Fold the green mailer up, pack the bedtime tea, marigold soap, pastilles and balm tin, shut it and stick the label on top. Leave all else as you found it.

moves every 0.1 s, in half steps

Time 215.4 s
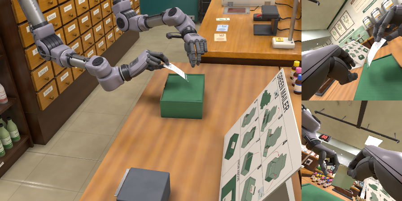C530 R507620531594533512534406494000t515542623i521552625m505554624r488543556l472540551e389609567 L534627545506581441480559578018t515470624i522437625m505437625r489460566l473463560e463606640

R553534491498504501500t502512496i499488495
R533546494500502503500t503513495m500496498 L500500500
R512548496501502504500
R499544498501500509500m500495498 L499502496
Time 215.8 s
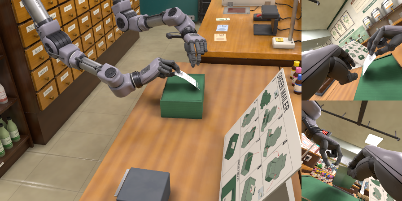C530 R516629529593534510535406494000t515542624i521551625m505554624r488543556l472540551e398604560 L534626545506581441480559578018t515470624i522437625m505437625r489460566l473463560e463606640

R491538501502500513500 L498512477
R488532501502500516500 L495522452
R488522501502500513500 L494528433
R491514501503500510500 L493532429
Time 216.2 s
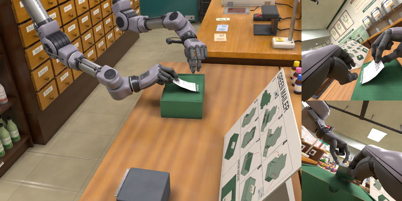C530 R513636530590543511544410492000t515541624i521551625m505554624r488543556l472540551e396605562 L534631536506581441480559578018t515470624i522437625m505437625r489460566l473463560e464603632

L490536441
R498502501 L488538459
L490536475
L495530489
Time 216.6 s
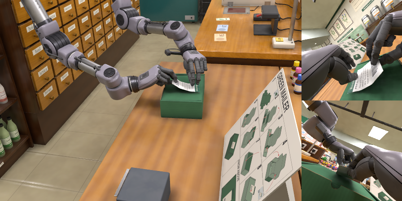C530 R513637530588545511546412492000t515541624i521551625m505554624r488543556l472540551e396606563 L531639526506581441480559578018t515470624i522437625m505437625r489460566l473463560e466599625

L499522498
L500514500
Rt502508498i499490496m500499500 L498512501
Lt499505502
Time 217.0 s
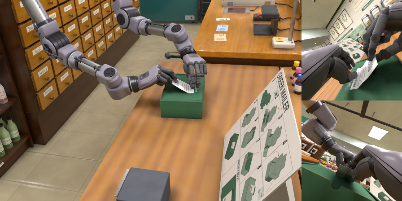C530 R513637530589545511546412492000t515541624i521551625m505553624r488543556l472540551e396606563 L531641525506580441480559578014t516465623i522437625m505437625r489460566l473463560e466599624

Lt499506502
Rt502509497 Lt499508502
Lt498509502
Lt498510502
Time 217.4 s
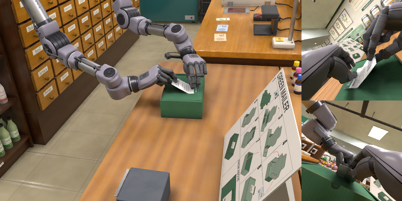C530 R513637530589545511546412492000t515541624i521552626m505553625r488543556l472540551e396606563 L531641525506580441480559578013t516465623i522437625m505437625r489460566l473463560e466599624

Rt501506498i499492497m500499499 Lt498511502
Rt500502499i500497499m500500499
Rt500499500i500501500m500501500 Lt498512503
Lt498513503
